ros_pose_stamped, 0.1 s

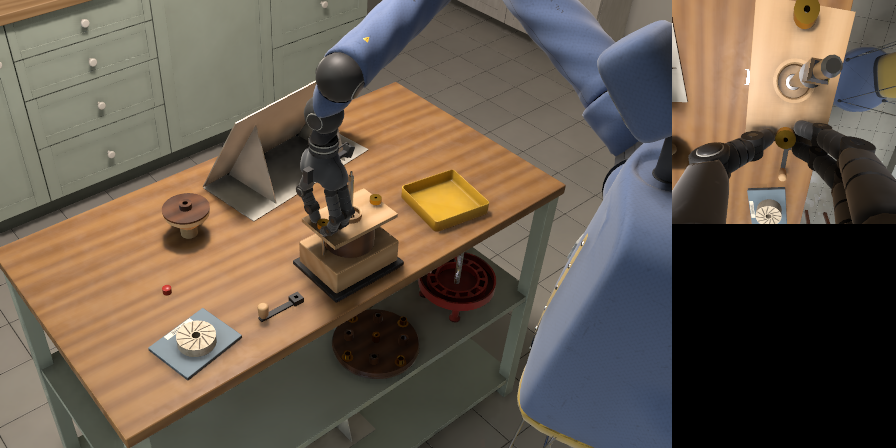R 675 -54 1019, 0 0 -100, -95 30 0, 23, tips 0 -24 177, 15 22 178, -15 22 178. Camera 24 1093 2122, 36 -67 -64, -87 -49 1
pose: {position: {x: 0.6753, y: -0.0542, z: 1.0192}, orientation: {x: -0.592, y: 0.806, z: 0.001, w: 0.002}}
gripper: {position: 0.0231}
thumb: {thumb_x: 0.0000, thumb_y: -0.0238, thumb_z: 0.1766}
index: {index_x: 0.0152, index_y: 0.0221, index_z: 0.1778}
middle: {middle_x: -0.0152, middle_y: 0.0216, middle_z: 0.1775}

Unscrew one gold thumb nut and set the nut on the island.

pose: {position: {x: 0.6750, y: -0.0548, z: 1.0200}, orientation: {x: -0.412, y: 0.911, z: 0.001, w: 0.002}}
gripper: {position: 0.0245}
thumb: {thumb_x: 0.0000, thumb_y: -0.0248, thumb_z: 0.1766}
index: {index_x: 0.0152, index_y: 0.0231, index_z: 0.1778}
middle: {middle_x: -0.0152, middle_y: 0.0226, middle_z: 0.1775}
